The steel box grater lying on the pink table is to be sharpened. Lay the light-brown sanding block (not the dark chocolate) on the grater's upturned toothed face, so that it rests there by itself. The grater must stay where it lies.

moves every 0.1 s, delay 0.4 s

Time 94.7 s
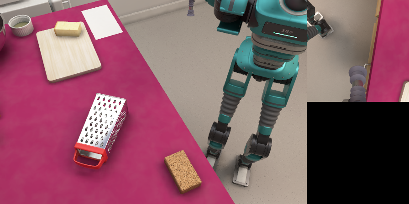C552 R527639444501596471431479430040e519621523

hold
R500502489
R499505473
R497508459499500501500
R497510451498500502500
R497511448498501502500e473470450
R497512447498501502500e484466450
R497513447498500502500e492464449
R498513447498500502500
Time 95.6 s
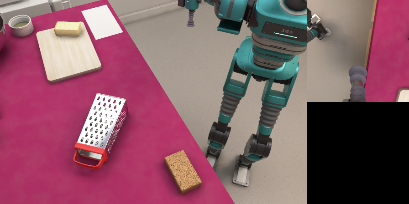C552 R526642428500595470432478431040e507612508

R497513447497500503500
R497515447497500503500
R497516448497500503500
R497517448497500503500e500496444
R497519449497500502500e493510447
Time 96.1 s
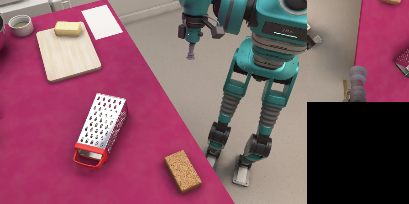C552 R524649400496595468432474432040e503593479

R497521450497501502500e492518448
R497522450497501503500e494522450
R497524451e495526453
R496528455498500502500e497530456
R496533458498500502500e497535460
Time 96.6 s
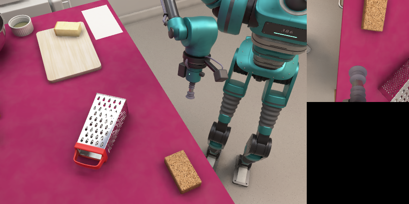C552 R523659372491593465433468433040e502593449

R497535466498500502500e498536466
R497533477498500502500e498532476
R498524487e498522487
R499510495e499511494
Re499502500
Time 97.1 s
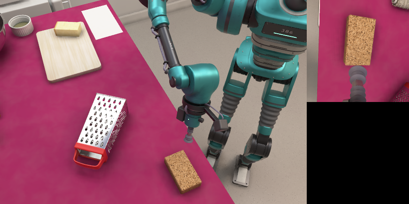C552 R521674350488592463433465434040e500606429

hold
hold
R500500500
R499501499501500499500
R496507497506500497500
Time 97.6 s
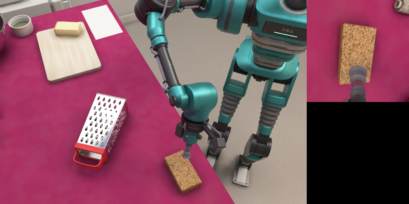C552 R520681345487591462434463435040e500615423

R493513495511499494460
R493516495514499493500
R495516496513499493500
R498514498510500494500
R500513500507500496500
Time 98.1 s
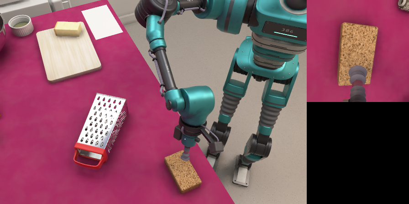C552 R519685344492595470432472432040e500619420

R500510500
R499507500
R499505500
hold
hold
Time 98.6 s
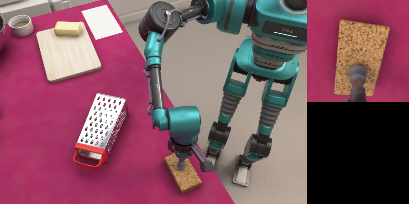C552 R517692343501599486431490428000e502625415

R499494501
R497482502499502502500
R492465505496506506500
R487455510495510509500e495472519
R480456515494512510500e494472524
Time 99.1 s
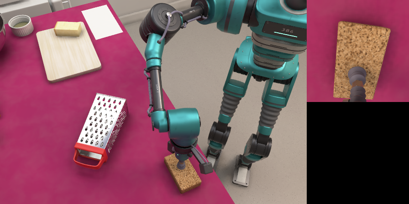C552 R517692343501599486431490428000e502626415

R473464518492513511500e493475527
R469471522492514510500
R466476524492514509500
R461482527492514506500
R458487529492515503500
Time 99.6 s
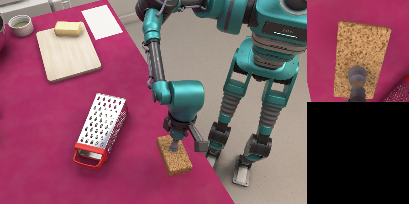C552 R510673348484596479423475441000e500614422

R456491530494515499500e484510538
R456494531495514497500
R455498531495513497500
R456501531496512497500
R461503527497509497500
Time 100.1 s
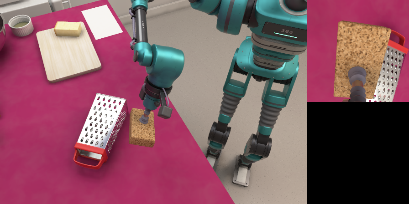C552 R489662363467590471414459469000e494608442

R469504521498506498500
R482502512499504499500
hold
R500500500500500501500
hold
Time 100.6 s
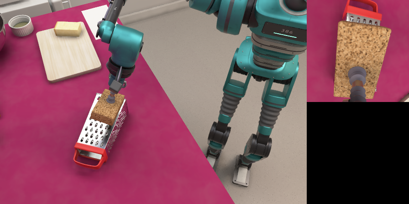C552 R466662379467590472407463491000e488617460

hold
R497505496504500495500
R493510492509500491500
R493512491510500489500
R495512494510501489500
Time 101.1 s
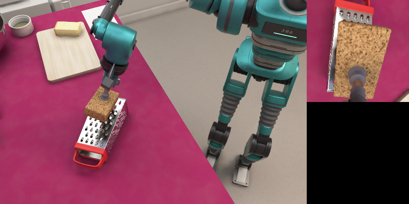C552 R463662381466590472407463493000e487619463

R496512497510501489500
R496513497510500490500
R498513498509500491500
R500512500507500493500
R500509501504500496500
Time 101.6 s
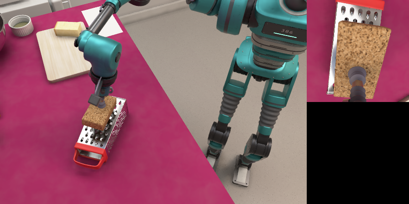C552 R460668378485598490402484489000e489618449

R500507500
R500504500
hold
hold
R500501501500500500530
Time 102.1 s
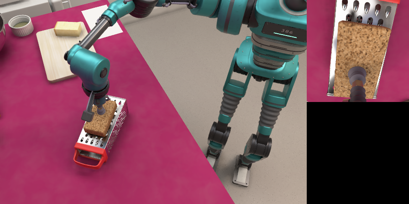C552 R460674377496600501401496488000e490621441

hold
hold
hold
R499501500
hold
R500497500
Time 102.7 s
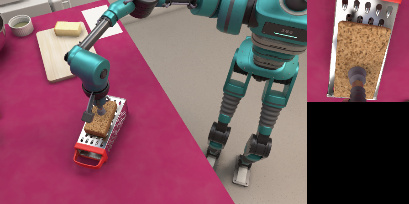C552 R460674377496600501401496488040e490621441

R501490501499500501500
R503482502497500503500
R506475504493500507500e497490523
R508472506491500509500
R509473508490500510500
R511476509489499511500
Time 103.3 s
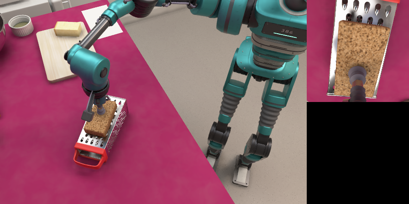C552 R460672377495600500401495488040e490619443

R513476511489499511500
R514478512491500510500
R514480512492500508500
R510485509494500505500
R505493504
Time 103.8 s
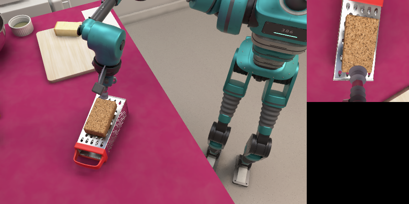C552 R464659381479596483403477490040e488615457

R501499501500500501500
hold
hold
hold
hold
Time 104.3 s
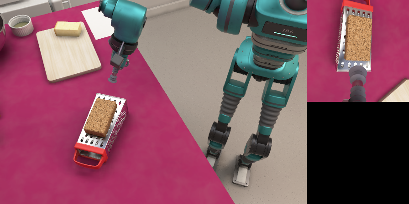C552 R470650386467590471407464494040e488617469

hold
hold
hold
hold
hold
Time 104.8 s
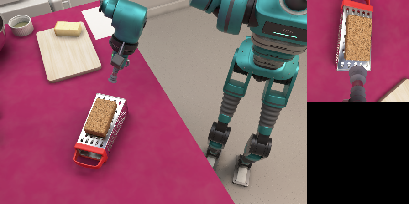C552 R470650386466590471407463493040e488617469

hold
hold
hold
hold
hold
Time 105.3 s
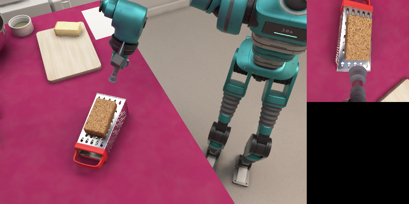C552 R470650386466590471407463493040e488617469

done
